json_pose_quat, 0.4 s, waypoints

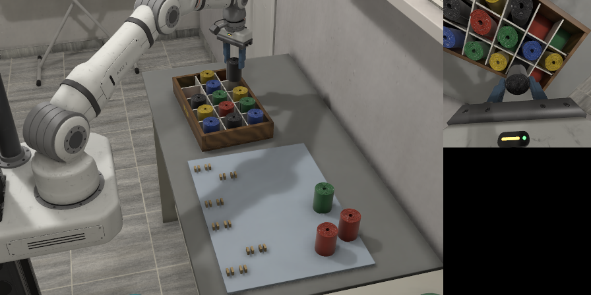R 603 499 929, 0 -1 -100, -58 82 0, 49. Base. Camera 178 -1071 1804, 19 78 -60, 97 -24 -1
{"arm": {"position": [0.603, 0.499, 0.929], "rotation": [0.002, 0.304, -0.953, 0.002], "gripper": 0.049}, "base": [0.000, 0.000, 0.000]}

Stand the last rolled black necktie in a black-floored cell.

{"arm": {"position": [0.603, 0.509, 0.911], "rotation": [0.000, 0.304, -0.953, 0.000], "gripper": 0.047}}
